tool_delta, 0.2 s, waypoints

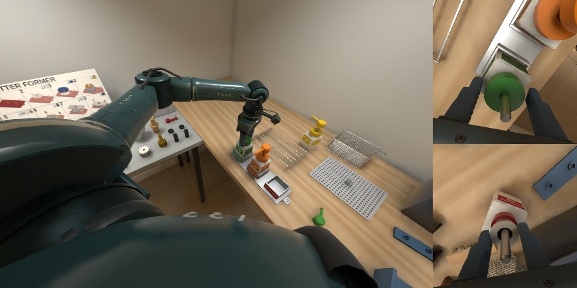R 719 418 -59, 0 100 1, -26 -1 97, 35. L 125 430 431, -1 100 -1, -62 -1 -79, 57. Base. Camera 544, 0 73 69, 100 0 0

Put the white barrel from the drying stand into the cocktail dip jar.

R500500514500500500498 L500500500500501445500 B500500500
